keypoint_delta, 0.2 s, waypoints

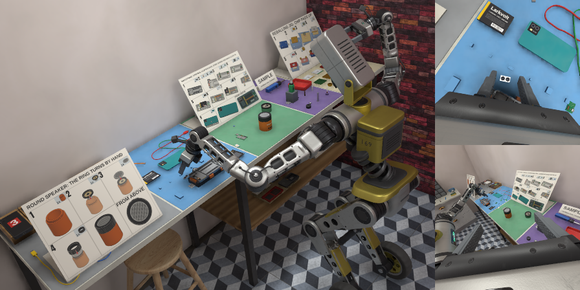R 485 760 1998, -93 34 -16, -17 0 99, 110. L -287 1073 1553, -45 87 23, 45 0 89, 46. Base. Camera 1125, -7 53 84, 99 13 0

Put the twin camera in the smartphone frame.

R500500500 L500504500494499489505499510 B500500500
